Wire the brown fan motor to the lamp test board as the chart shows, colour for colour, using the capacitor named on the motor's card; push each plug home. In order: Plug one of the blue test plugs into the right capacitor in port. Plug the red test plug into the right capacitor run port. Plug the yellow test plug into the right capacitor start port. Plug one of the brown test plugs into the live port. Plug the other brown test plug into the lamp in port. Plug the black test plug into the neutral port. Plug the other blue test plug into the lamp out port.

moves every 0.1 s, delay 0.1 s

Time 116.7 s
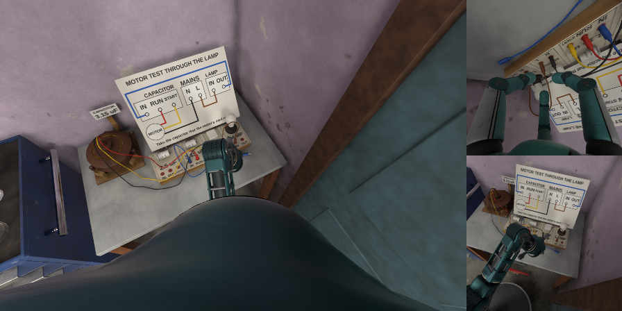C561 R491676353485574566424448540033t500475652i521512653m479512653e497645260

R517511501497477468500
R517512501497477468500
R516512502496477468500
R515512503495477468500
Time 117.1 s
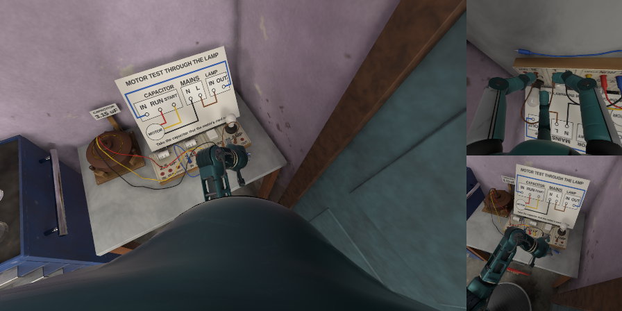C561 R499681353498580560401490510033t500475652i521512653m479512653e497646257

R514511504495478468500
R514512504494478468500
R513513505493477469500
R511514507493477470500
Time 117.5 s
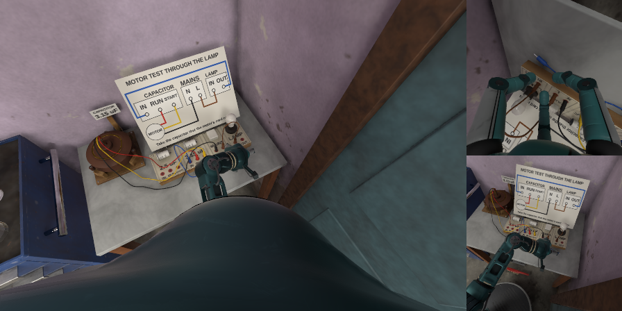C561 R506686355517581556409534477033t500475652i521512653m479512653e497646255

R508514509493479473500
R505513510493481476500
R503512511494484481500
R501511510496488486500
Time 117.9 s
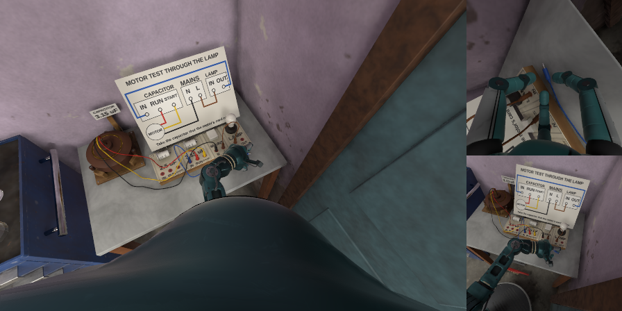C561 R510691358532578554440561448033t500475652i521512653m479512653e497646255

R500507508497492491500
R500505505498495495500
R500502502499497498500
hold
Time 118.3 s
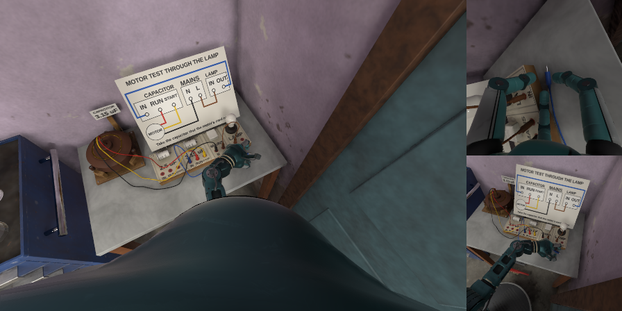C561 R510695361536576555458565437033t500475652i521512653m479512653e497646257

R500500500
hold
hold
hold
R503502507t500499500i501501500m499501500
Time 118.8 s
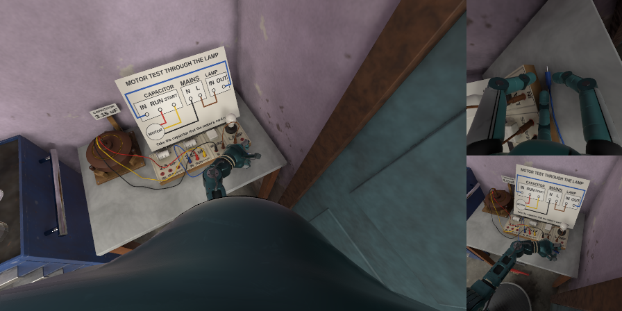C561 R510695362536576555458566437033t500475652i521512653m479512653e497646257

R506505514
R505508512
R502509505
R500508502
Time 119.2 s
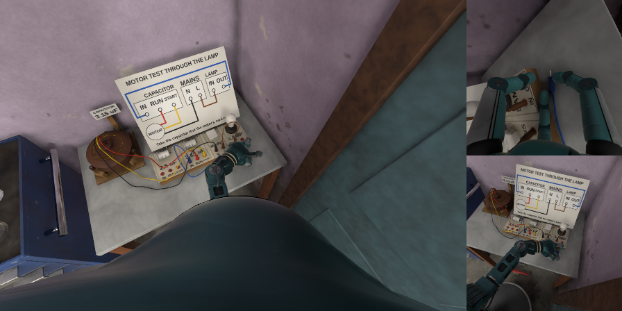C561 R512697365536576555459565437034t500474652i522513653m480512652e497645261

R499507501
R499504498500503500500m497502501
R500502495500507499500m496502501
R499501491500511500500m496502501
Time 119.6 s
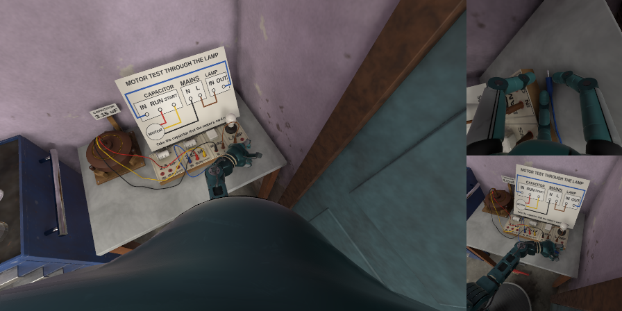C561 R512699365537576554457566438034t500474652i522513652m479512652e496645262

R498501488500513500500t500502500i499500500m500500501
R498501488500514500500t500503499i496498499m504498499
R499501491499514500500t500508497i490494496m510494496
R501501498499512500500t500512495i485491492m516491492
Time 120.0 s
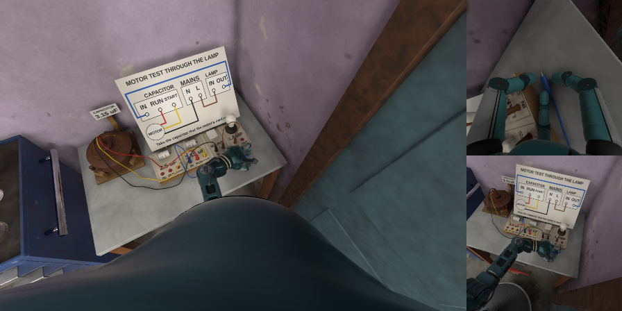C561 R512700360546575547446566447030t500476652i520511652m480512652e494644264

R502500504500509500500t500499501i503502501m498501501
R501500504500505500500
Ri510506505m490506505
Ri504502502m496503502
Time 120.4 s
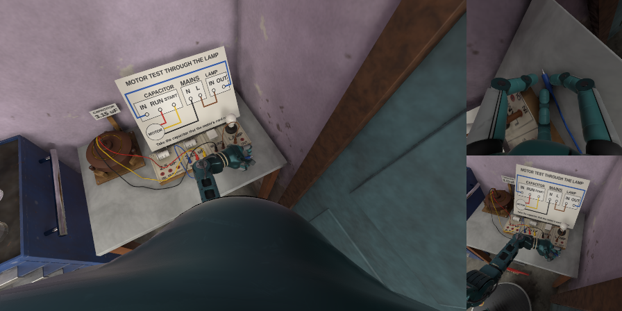C561 R512700360551575541441566453027t500478652i519511651m482510652e492643270

hold
hold
hold
Ri501501500m498501500
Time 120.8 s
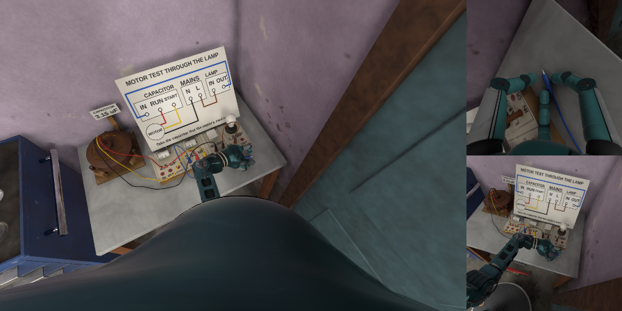C561 R512700361551575541441566453030t500477652i520512652m480511652e492643271

hold
hold
Ri502501501
hold
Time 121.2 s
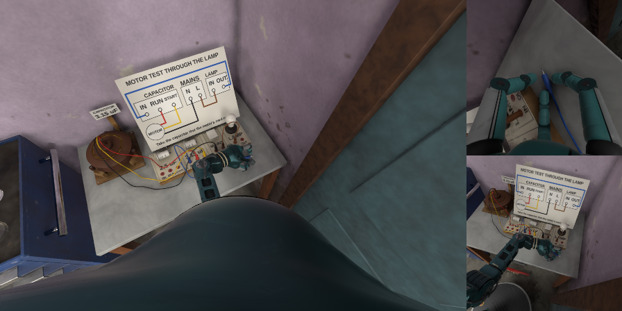C561 R512700361551575541441566453030t500477652i520512652m480512652e492643271

hold
R501501502m498501501
R503502504499499500500t500501500i500500501m500500501
R502503505500498500500t500507500i495497500m505497500
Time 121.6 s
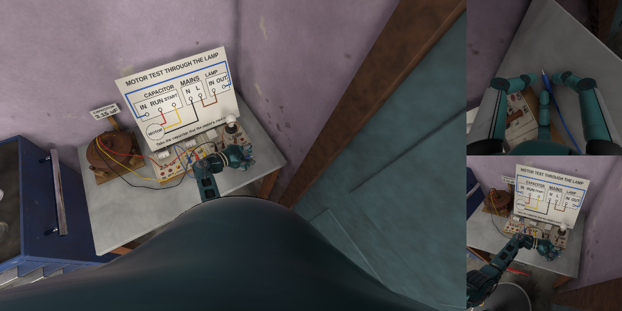C561 R512700361551575541441566453030t500477652i520512652m480512652e492643271

R501504503500499500500t500511500i490494500m510494500
R500504501t500511500i490494500m510494500
R499503499t500504498i494496497m506496497
R499503499t500509494i487492491m514492491
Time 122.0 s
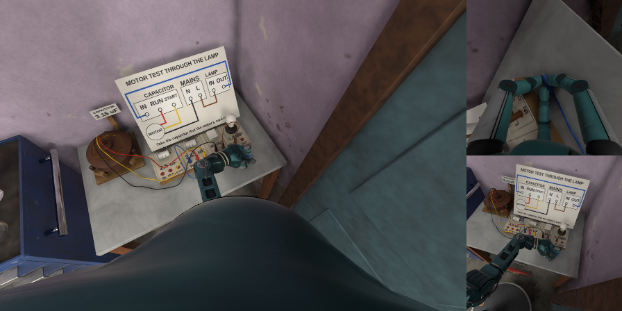C561 R512700362550575542442566452011t500488652i512507653m488507653e492643271

R500504499t500515490i478487483m522487483
Rt500516490i475486481m525486481
R500502499i475486481m525486481
Rt500507495
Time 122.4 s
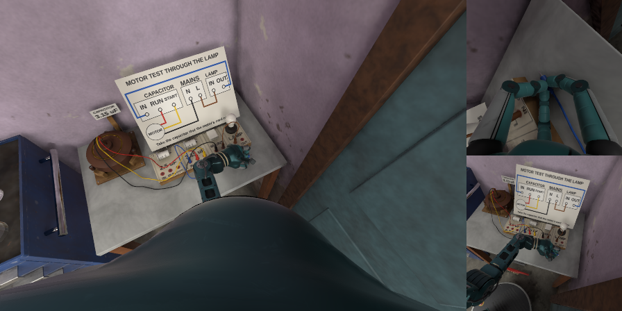C561 R512701362550575542442566452001t500498645i511506650m489506650e492642271

Rt500505497
Rm525486481
hold
Ri475486481
Ri475486481
Rt500504498i475486481
R500498500i475487481
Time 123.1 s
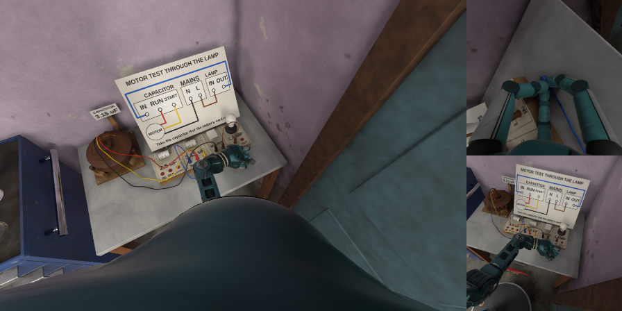C561 R512701361551575542442566452000t500499644i510506650m489506650e492642271

R500493500i475487481
R501483499500501501500
R504476497501503504500i475487481
R508473498503509511500t500503498i475487480m526486480
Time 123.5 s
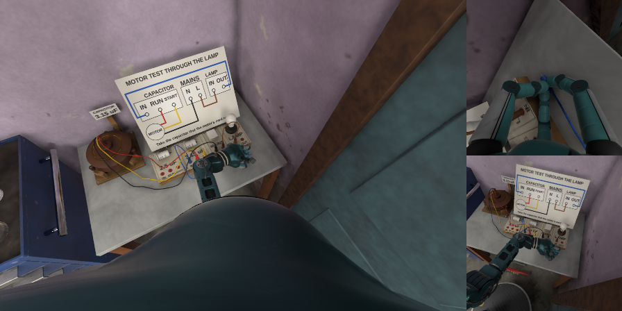C561 R512698361550576542441565452000t500499644i510506650m489506650e492643269

R512474499505515519500i475487480m526486480
R512477504507519526500i475487480m526487480
R511483507507521530500i475487480m526487480
R509486510506521531500i474487480m526487480
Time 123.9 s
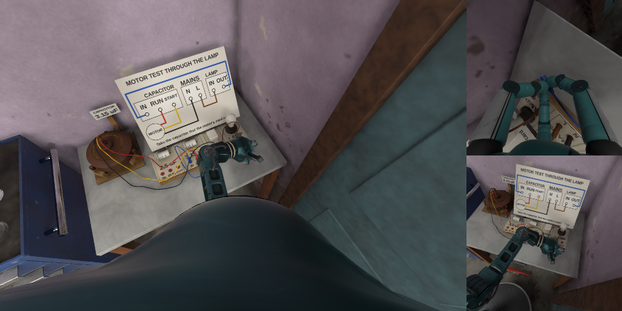C561 R516687361538584539420551469000t500499644i510506650m489506650e495643269

R507487511506521532500i474487480m526487480
R505487512506520532500i474487480m526487480
R504487513506520532500i474487480m526487480
R503487513505520533500i474488480m526487480
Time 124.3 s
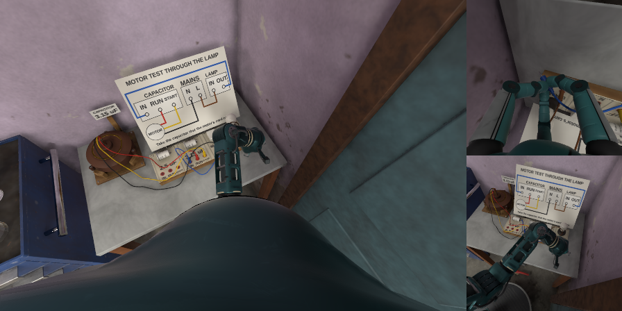C561 R518682365509591540400510499000t500499644i510506650m489506650e499641277

R501486512505519533500i474488480m526487480
R500486511505518533500t500502499i474488480m526487480
R499485510504518533500i474488480m526487480
R497487509503518534500i474488480m526487480
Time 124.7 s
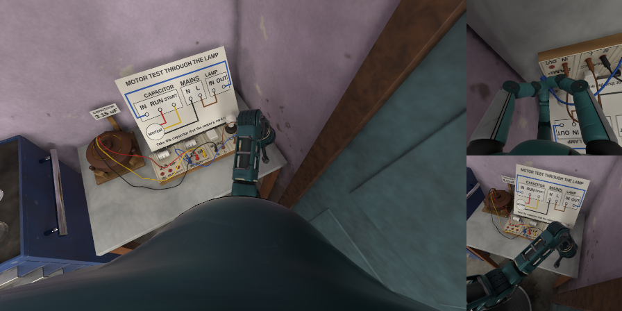C561 R518677370479585549410463525000t500499644i510506650m490506650e505638283

R494490509502518534500i474488480m526488480
R489502511501515530500i474488480m526488480
R484517512501511523500i474488480m526488480
R486528509500506513500i473488479m526488480
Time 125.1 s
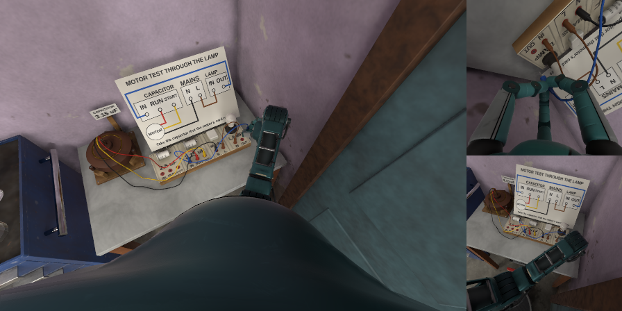C561 R514673375457568560444428541000t500499644i510506650m490506650e512636286

R493530505i473488479m526488480
R498523502i473488479m527488480
R500515501i473488479m527488480
R500508500i473488479m527488480
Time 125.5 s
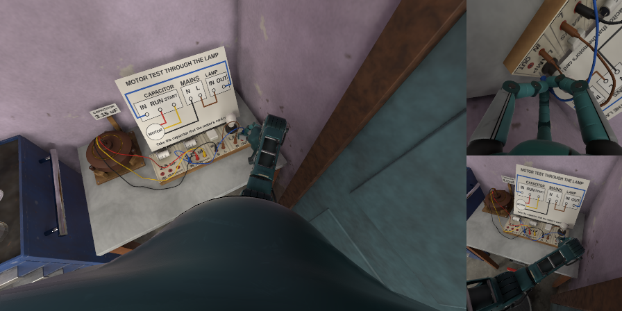C561 R511683378452562562456422544000t500499644i510506650m490506650e512635286

Ri473488479m527488480
Ri473489479m527488480
Ri473489479m527488480
Rt500501500i473489479m527488480
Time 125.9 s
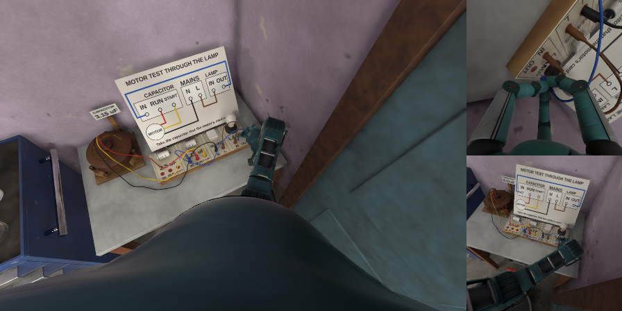C561 R511686378453562562455422544000t500499644i510506650m490506650e512635286

Ri473489479m527489480
Ri473489479m527489480
Rt500504497i473488480m527488481
Ri473489480m527488481
R500500500500498497500i473489480m527488481
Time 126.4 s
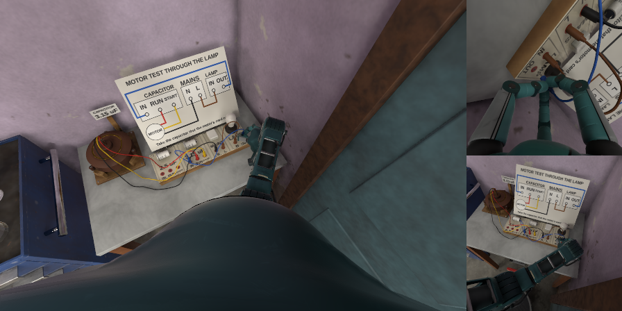C561 R511686378453562562455422544000t500499644i510506650m490506650e512635286

R500501501500496494500i473489479m527488480
R500501502499494491500t500505497i473488480m527488481
R500501502499494491500i473488480m526488481
R500502501499496494500i473488480m526488481
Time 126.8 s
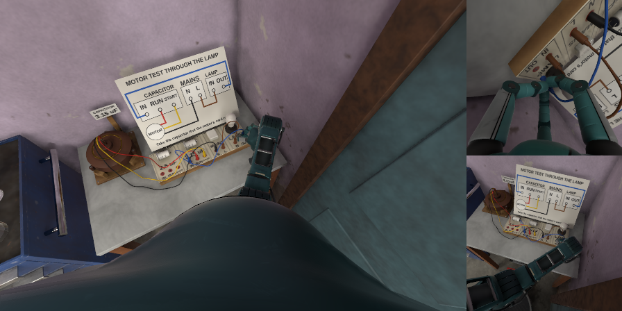C561 R511686378455567559446427541000t500499644i510506650m490506650e511635287

R499504500i473488479m527488480
R500504500500500499500i473488479m527488480
R500503500t500504498i473489480m527488481
R500504500t500504497i473488479m526488480
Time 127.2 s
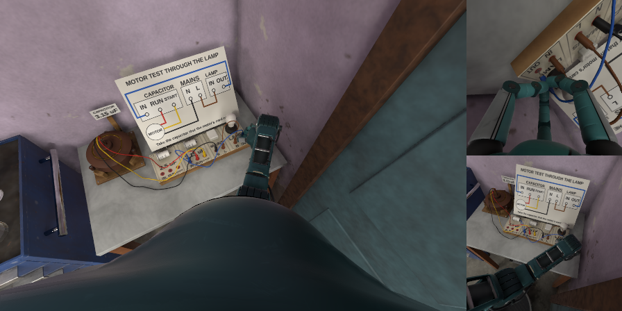C561 R511687378456569557442429541000t500500644i510506650m490506650e510635288

R500505500i473488479m526488480
R500505500i473488479m526488480
R500504500t500503498i473489480m526488481
Rt500504498i473488480m526488481
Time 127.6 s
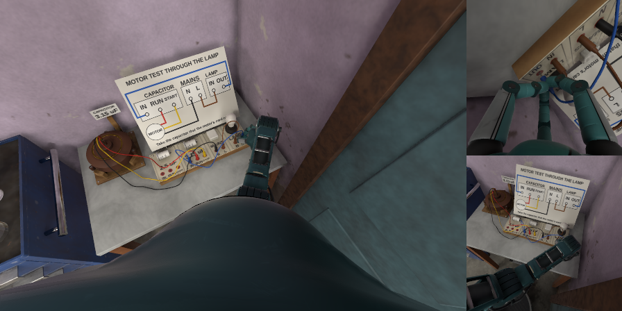C561 R511689379456569558442429540000t500500643i510506650m490506650e510635288

R500503500i473488480m526488481
Ri473488480m526488481
Rt500504497i473488479m526488481
Rt500506497i472487479m527487481
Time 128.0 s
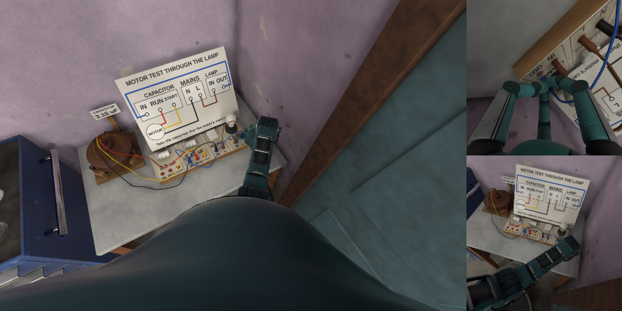C561 R511689379456569558442429540000t500500644i510506650m490506650e510635288

Ri472487479m527487481
R500505500i472487479m527488481
R500508500i471487478m527488480
R500510500i471487478m527488480
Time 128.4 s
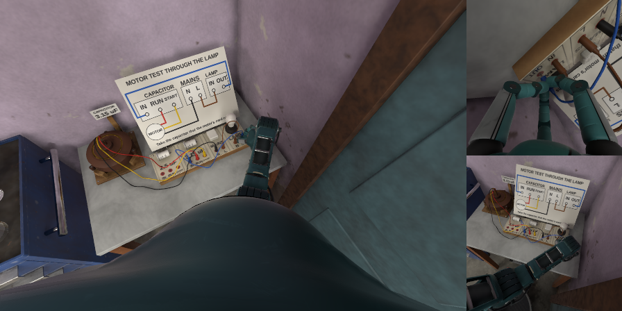C561 R511690379456569558442429540000t500500644i510506650m490506650e510635289

R500510500t500505497i471487478m527488480
R500512500i471487478m527488480
R500513500i471487478m527488480
R500513500i471487479m527488481
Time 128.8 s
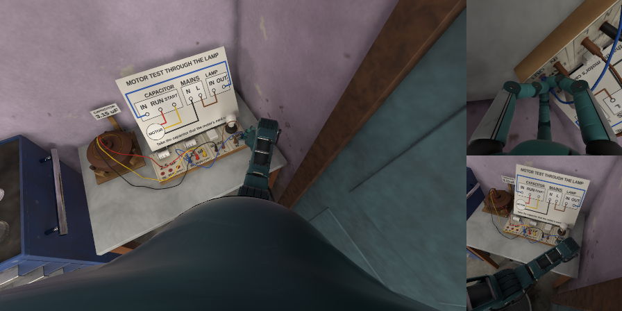C561 R511691379456568558442429539000t500500644i510506650m490506650e511635289

R500511501i471487478m527488480
R500510501i475485481m525486482
hold
hold
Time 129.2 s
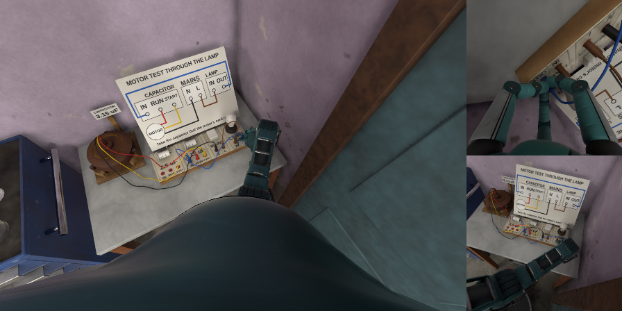C561 R511692379456568559442428539000t500500644i510506650m490505650e511635290

R499507501t500503498i484491490m516491490
R499505501t500501500i497498499m503498499
R499504501t500499500i501500500m499500500
R499503501t500498500i501501500m499501500
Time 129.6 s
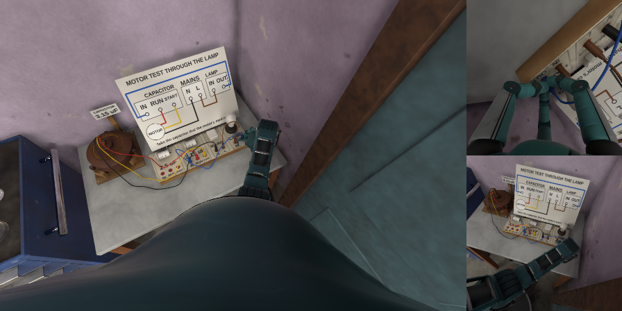C561 R511692379456569558442429540000t500500644i511506651m490506650e510635289

R499501502
R499499501
R499498501
R499497500
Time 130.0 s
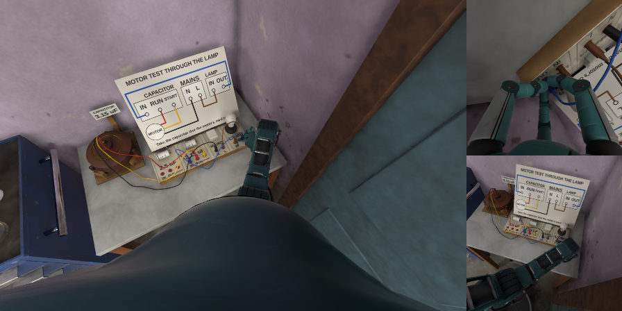C561 R511693378456569558442429541003t500498644i512507650m488507650e510635288

R502492497
R506486492
R510477487
R511469485t500491504i503502501m497501501
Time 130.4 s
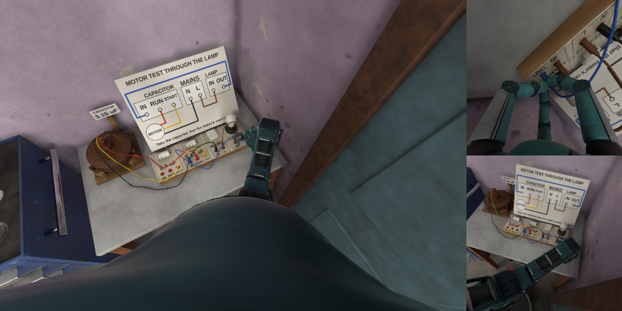C561 R512688376456569558442430541003t500498644i512507650m488507650e511635286

R511463485t500481506i509505501m491505501
R510461487t500479507i511506502m489506502
R510467488501500501500t500484504m491505501
R509476489502500501500t500491502
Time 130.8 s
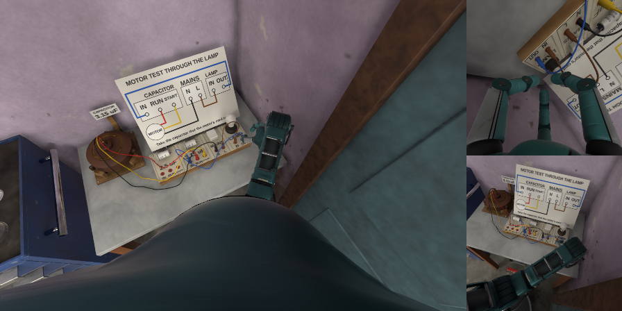C561 R517673370457569558442429540029t500479651i521512652m480512652e512637283

R508487490500499500500
R505493493498499500500t500498501m499501501
R503498497
R501500499
